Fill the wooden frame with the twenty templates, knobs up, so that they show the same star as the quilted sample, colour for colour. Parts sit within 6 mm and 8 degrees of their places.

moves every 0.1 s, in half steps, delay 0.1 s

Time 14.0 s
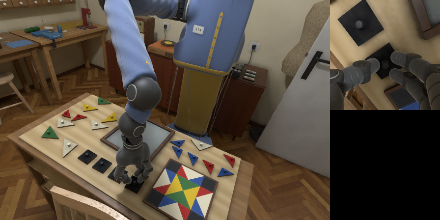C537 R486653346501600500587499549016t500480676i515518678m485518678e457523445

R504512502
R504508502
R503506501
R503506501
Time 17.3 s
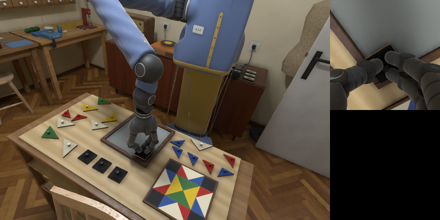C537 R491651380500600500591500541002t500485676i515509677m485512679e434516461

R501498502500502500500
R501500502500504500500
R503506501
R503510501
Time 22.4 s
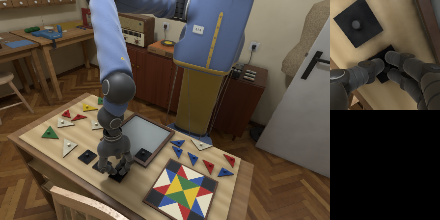C537 R469655356500600500587500549002t500487676i515509677m485515678e443522453

R505454520501510502500
R507456540501524502500
R509464564500536500500
R512476590500550500500e437492552
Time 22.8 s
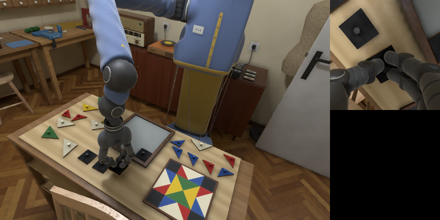C537 R469647360500600500591500541001t500487676i515508678m485514678e439516457

R514482602502558499500e432498559
R518488612502564499500e430508563
R518496616502568499500e429518566
R519498618502570499500e434520565
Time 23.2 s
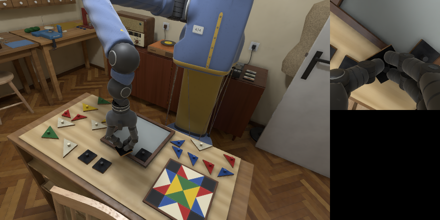C537 R471643380500600499600500502001t500487676i515508678m485514678e424515470

R519500618502570499500e442520560
R518498621502570499500e447522560
R518498621503568498500e449522561
R518500616503568498500e450518563
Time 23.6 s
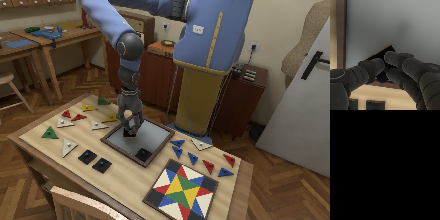C537 R474643405499600499588500452001t500487676i515508678m485514678e410518484

R518502612502566499500e460518555
R515508600502556499500e464518550
R514512582502546499500e477504536
R509518557503534498500e492488518
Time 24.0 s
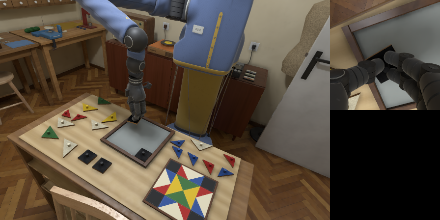C537 R477644429500600499557499418001t500487676i515508678m485514678e401521496

R508522535502522499500e496494509
R504524516
R502524508502502499500
R501514502
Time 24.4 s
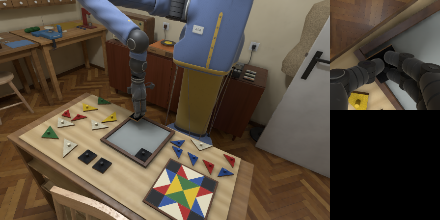C537 R478649437500600499542499409001t500487676i515508678m485514678e400520498

hold
hold
hold
hold
R504498500
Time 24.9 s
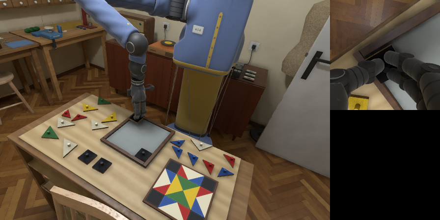C537 R478651437501600500542500409001t500487676i515508678m485514678e400521498

R504502500501502502500
R505506502
R504508502
R502508503
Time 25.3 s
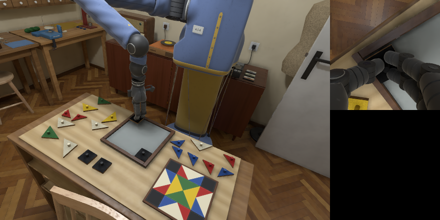C537 R479652437500600500541500409001t500487676i515508678m485514678e401522497

R501506502
R502502503
R502500503
R502502503
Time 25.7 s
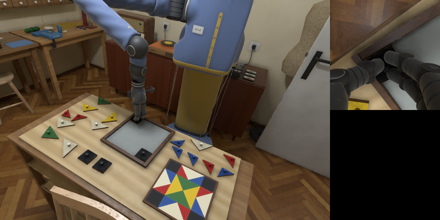C537 R478653438500600500541500409001t500487676i515508678m485514678e400523497

hold
R503500501
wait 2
Rt500501500m500498500
R503498501t500501500m500499500
Rt500498500i500502500m500502500
R503498501t500497500i500503500m500503500
R503496501t500496500i500505500m500505500
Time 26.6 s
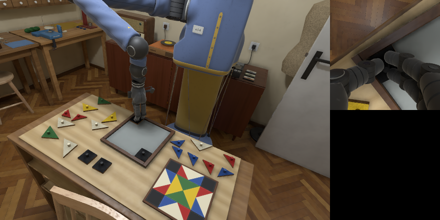C537 R478654438500600500541500409003t500486677i515508678m485515678e400524497

R503492501t500494500i500509500m500506500
R503482501m500504500
R500470500m500500499
R497462495m500498500e495480512
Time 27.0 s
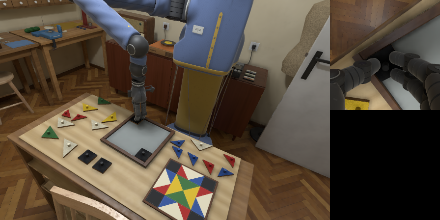C537 R478652438500600500541500409015t500480677i515517677m485520678e400523497

R491460484500500500500e497474511
R477466463m500499500e502480503
R463476443e503490498
R448488421e507498489
